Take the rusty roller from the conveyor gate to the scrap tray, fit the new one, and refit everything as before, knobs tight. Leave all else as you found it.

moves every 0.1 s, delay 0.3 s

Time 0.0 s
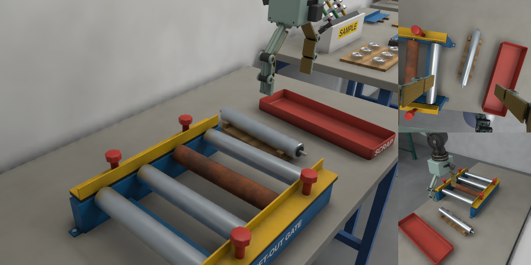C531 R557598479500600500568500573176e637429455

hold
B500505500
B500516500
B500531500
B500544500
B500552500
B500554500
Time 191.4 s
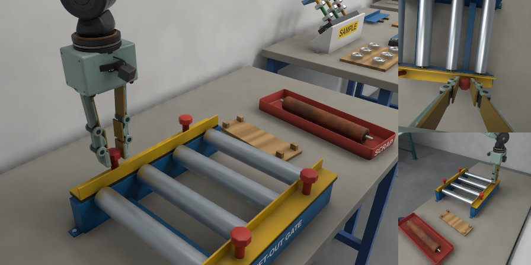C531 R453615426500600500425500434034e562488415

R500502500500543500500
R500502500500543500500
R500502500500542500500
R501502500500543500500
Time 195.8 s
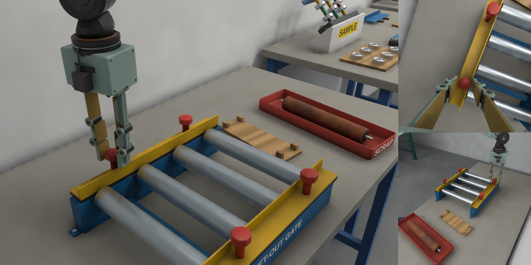C531 R453616426500600500590500457047e562488415

R500500500500458500500
R500500500500459500500
R500500500500458500500
R500500500500458500500
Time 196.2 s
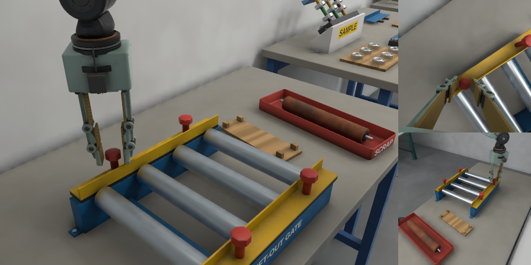C531 R453616426500600500599500517047e562488415

R500500500500458500500
R500500500500459500500
R500500500500459500500
R500500500500458500500
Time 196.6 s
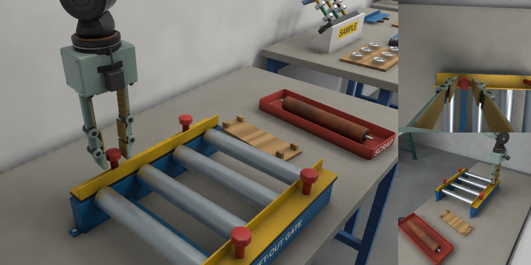C531 R453616426500600500570500571047e562488415

R500500500500458499500
R500500500500459500500
R500500500500458500500
R500500500500458500500
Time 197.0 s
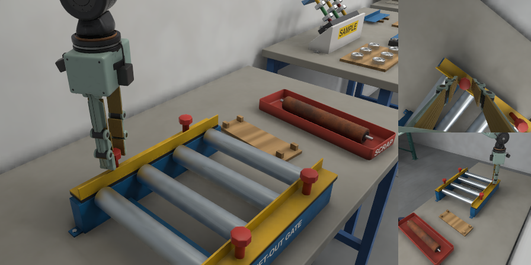C531 R453616426500600500516500599047e562488415

R499501500500458500500
R500501500500458500500
R500499500500459500500
R500499500500459500500
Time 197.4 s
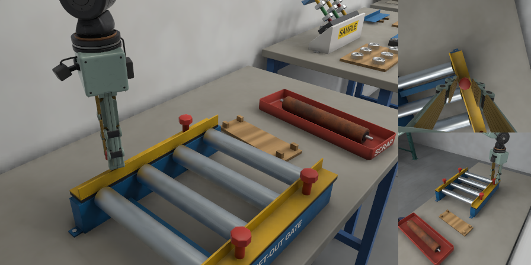C531 R453615426500600500455500589047e562488415

R500500500500458500500
R500500500500458500500
R500500500500458500500
R500500500500459500500
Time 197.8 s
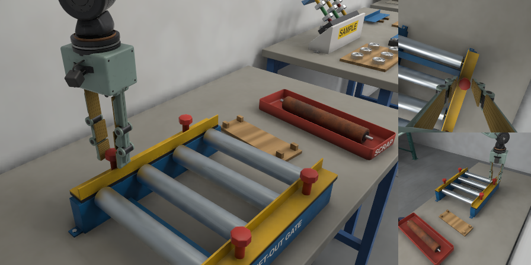C531 R453616426500600500412500547047e562488415

R500500500500459500500
R500500500500458500500
R500500500500458500500
R500500500500464500460
